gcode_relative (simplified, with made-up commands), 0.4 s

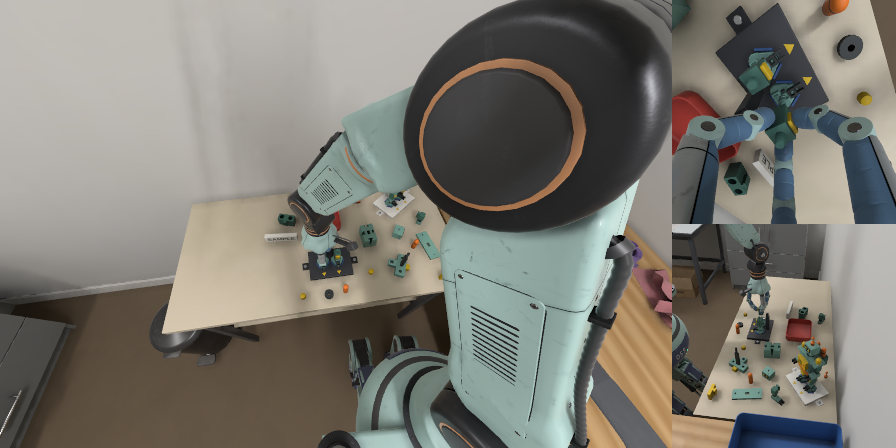R 321 229 106, 2 -2 -100, -54 84 -3, 19, tips 0 -18 146, 14 8 145, -16 9 146. Base. Camera 43 206 704, 53 -3 -85, -6 -100 0

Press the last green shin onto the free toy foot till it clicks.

G91 G1 X0.6 Y1.7 Z-9.8 A0.0 B0.1 C1.0 S4.5
